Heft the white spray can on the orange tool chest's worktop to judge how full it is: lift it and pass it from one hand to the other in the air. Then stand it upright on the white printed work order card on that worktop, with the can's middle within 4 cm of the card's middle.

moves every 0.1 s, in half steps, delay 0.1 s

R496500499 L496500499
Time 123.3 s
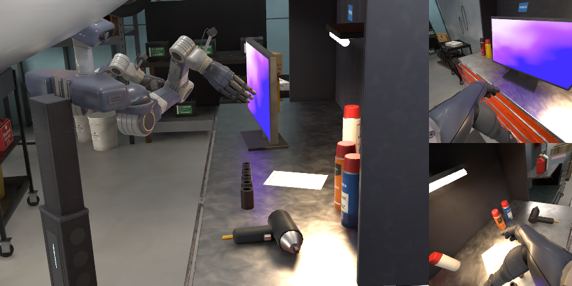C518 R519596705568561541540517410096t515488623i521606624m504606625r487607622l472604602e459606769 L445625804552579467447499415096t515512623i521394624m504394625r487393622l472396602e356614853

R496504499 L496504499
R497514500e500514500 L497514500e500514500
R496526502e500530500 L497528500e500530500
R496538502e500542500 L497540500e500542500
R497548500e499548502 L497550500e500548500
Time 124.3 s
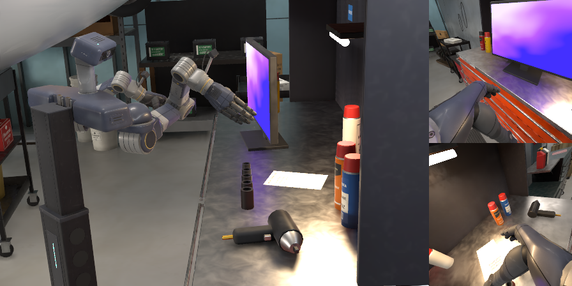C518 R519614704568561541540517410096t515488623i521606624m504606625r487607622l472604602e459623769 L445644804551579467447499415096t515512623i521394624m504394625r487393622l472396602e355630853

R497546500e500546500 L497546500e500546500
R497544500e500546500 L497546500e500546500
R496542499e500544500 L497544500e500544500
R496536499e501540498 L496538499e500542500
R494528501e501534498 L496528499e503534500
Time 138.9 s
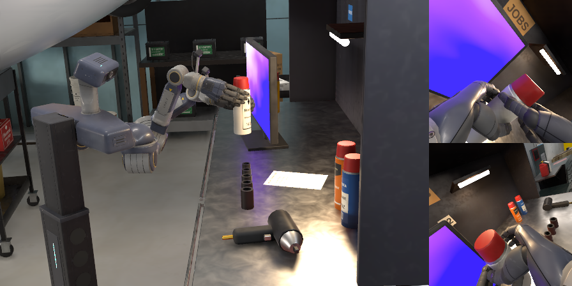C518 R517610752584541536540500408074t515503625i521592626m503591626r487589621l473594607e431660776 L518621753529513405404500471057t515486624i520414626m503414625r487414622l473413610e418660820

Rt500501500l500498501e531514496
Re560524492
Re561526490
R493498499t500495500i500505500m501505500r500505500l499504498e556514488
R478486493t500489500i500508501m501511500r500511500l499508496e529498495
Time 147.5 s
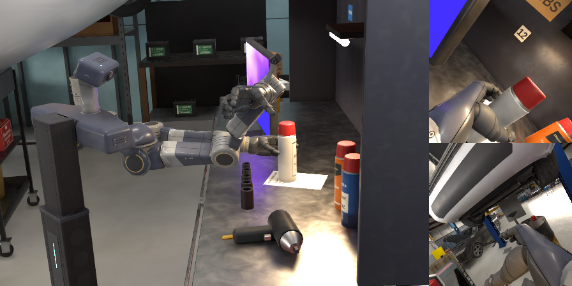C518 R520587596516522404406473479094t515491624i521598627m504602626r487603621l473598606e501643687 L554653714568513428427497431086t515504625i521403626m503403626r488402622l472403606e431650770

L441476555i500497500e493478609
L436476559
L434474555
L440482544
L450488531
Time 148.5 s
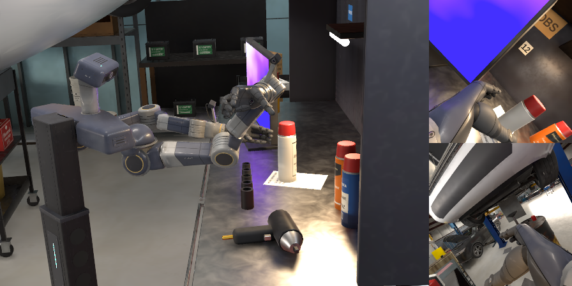C518 R520587596515522404406473479094t515491624i521598627m504602626r487603621l473598606e501643687 L533646733568513428427497431095t515508624i521398626m503398625r488397622l473402605e425643807

hold
hold
hold
hold
hold
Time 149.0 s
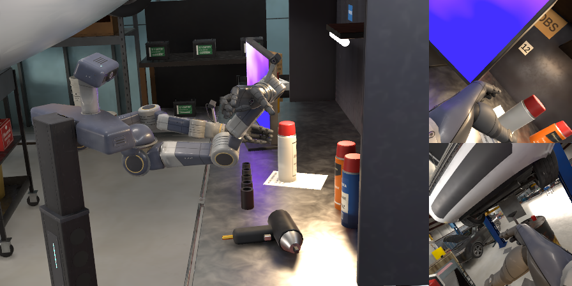C518 R520587596516522404406473479094t515491624i521598627m504602626r487603621l473598606e501643687 L533646733568513428427497431095t515508624i521398626m503398625r488397622l473402605e425643807

hold
hold
hold
hold
hold
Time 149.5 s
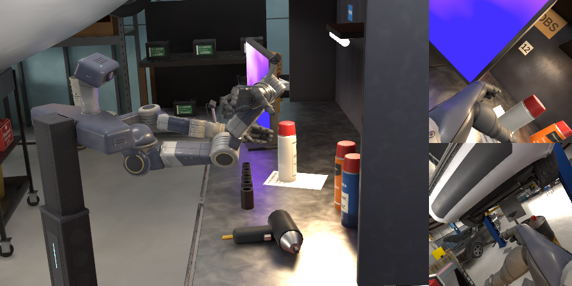C518 R520587596516522404406473479094t515491624i521598627m504602626r487603621l473598606e501643687 L533646733568513428427497431095t515508624i521398626m503398625r488397622l473402605e425643807

done
